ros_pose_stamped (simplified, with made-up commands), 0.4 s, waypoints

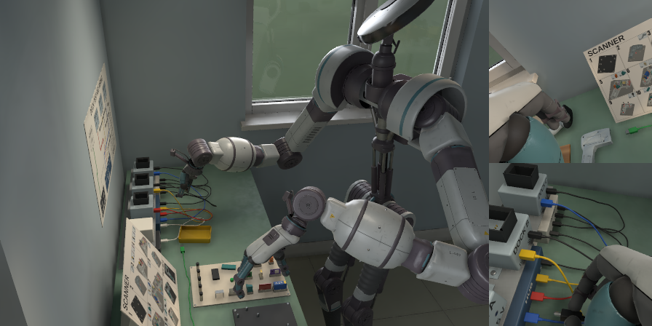R 571 -486 858, 47 15 -87, -43 -82 -37, 0, tips 24 44 133, 27 71 136, 9 56 78. L 604 273 1052, 0 0 -100, -100 0 0, 119, tips 21 14 152, 30 -130 154, 6 -130 154. Base. Camera 1069 1058 1911, -40 -78 -49, -89 46 1
right_pose: {position: {x: 0.5714, y: -0.4856, z: 0.8580}, orientation: {x: -0.931, y: 0.262, z: -0.211, w: 0.141}}
right_gripper: {position: 0.0000}
right_thumb: {thumb_x: 0.0237, thumb_y: 0.0439, thumb_z: 0.1328}
right_index: {index_x: 0.0270, index_y: 0.0707, index_z: 0.1357}
right_middle: {middle_x: 0.0088, middle_y: 0.0555, middle_z: 0.0784}
left_pose: {position: {x: 0.6042, y: 0.2734, z: 1.0523}, orientation: {x: -0.707, y: 0.707, z: 0.001, w: 0.000}}
left_gripper: {position: 0.1190}
left_thumb: {thumb_x: 0.0214, thumb_y: 0.0135, thumb_z: 0.1519}
left_index: {index_x: 0.0299, index_y: -0.1296, index_z: 0.1536}
left_middle: {middle_x: 0.0058, middle_y: -0.1301, middle_z: 0.1545}
base: {forward: 0.0000, left: 0.0000, turn_left: 0.000}

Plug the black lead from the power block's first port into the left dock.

right_pose: {position: {x: 0.6331, y: -0.4950, z: 0.8355}, orientation: {x: -0.930, y: 0.260, z: -0.215, w: 0.145}}
right_gripper: {position: 0.0006}
right_thumb: {thumb_x: 0.0268, thumb_y: 0.0608, thumb_z: 0.1245}
right_index: {index_x: 0.0312, index_y: 0.0537, index_z: 0.1254}
right_middle: {middle_x: 0.0088, middle_y: 0.0555, middle_z: 0.0783}
left_pose: {position: {x: 0.6037, y: 0.2730, z: 1.0514}, orientation: {x: -0.707, y: 0.707, z: 0.000, w: 0.000}}
left_thumb: {thumb_x: 0.0213, thumb_y: 0.0135, thumb_z: 0.1519}
base: {forward: 0.0000, left: 0.0000, turn_left: 0.001}
